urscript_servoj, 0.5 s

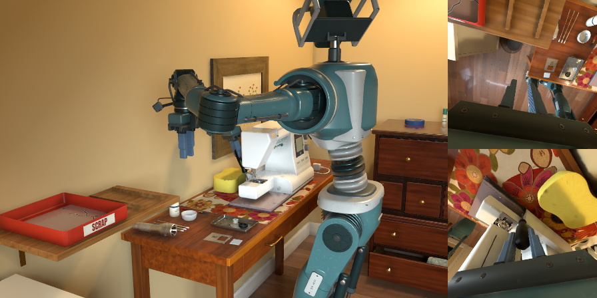R joints 80 36 -92 64 -93 99 154, 518 -301 948, -29 -14 -95, 79 -59 -15, 25. L joints 91 77 -79 123 96 -99 46, 358 328 1095, 1 0 -100, 1 -100 0, 24. Torso joints 470. Base. Camera -365 1397 1382, 48 -85 -21, -87 -49 -2
servoj([1.3982, 0.6268, -1.5979, 1.1184, -1.6295, 1.7218, 2.6924]) # right
rq_move(196) # right
servoj([1.5837, 1.3480, -1.3784, 2.1394, 1.6839, -1.7342, 0.8078]) # left
rq_move(199) # left
set_torso([0.470])
set_base([0.000, 0.000, 0.0000])

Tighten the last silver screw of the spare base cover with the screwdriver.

servoj([1.4030, 0.6239, -1.6062, 1.1205, -1.6264, 1.7274, 1.6055]) # right
rq_move(254) # right
rq_move(198) # left
set_base([0.000, 0.000, 0.0001])
